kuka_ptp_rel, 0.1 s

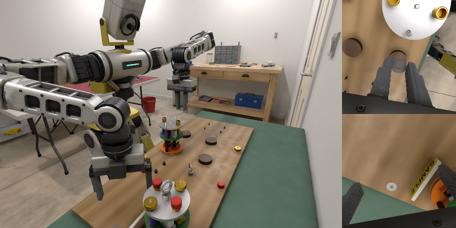R joints 103 70 -116 104 -89 75 -99, 413 -362 85, 0 1 -100, 75 66 0, 110. L joints 109 22 -102 114 -75 79 2, 346 32 180, 0 0 -100, -100 -6 0, 21. Torso joints 375. Base. Camera 704 -578 424, -52 77 -36, 83 55 -2

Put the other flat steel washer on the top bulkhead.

R: PTP_REL {A1 -1.02, A2 0.06, A3 0.06, A4 -2.63, A5 0.40, A6 -0.77, A7 -3.95}
L: PTP_REL {A1 -0.05, A2 -2.05, A3 0.50, A4 -1.48, A5 0.33, A6 0.16, A7 0.64}
L: GRIP(0.0)
